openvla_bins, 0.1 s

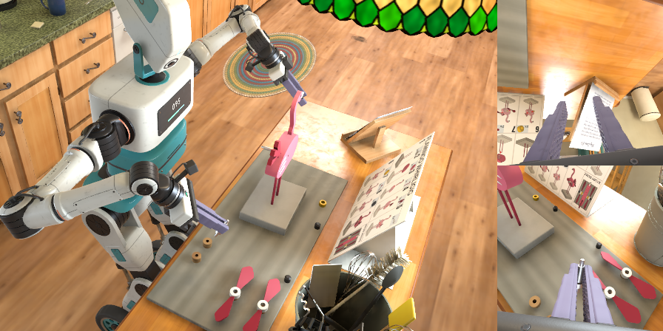R -68 151 1260, 62 47 62, 21 67 -72, 9. L 184 -233 1726, 60 64 48, 7 -64 76, 40. Base. Camera 1148, 9 -75 -66

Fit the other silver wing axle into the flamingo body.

128 128 128 128 128 128 0 128 128 128 128 128 128 81 138 128 138
